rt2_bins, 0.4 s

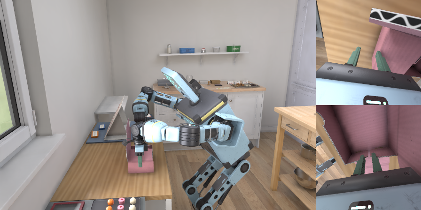R 490 -87 874, -2 2 -100, 96 -26 -2, 20. L 560 162 891, 1 0 -100, -26 -96 0, 46. Base. Camera 820 1339 1567, -29 -92 -27, -95 31 -3

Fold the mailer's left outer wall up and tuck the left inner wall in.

0 128 128 128 128 128 128 195 125 117 130 128 128 128 149 128 128 128
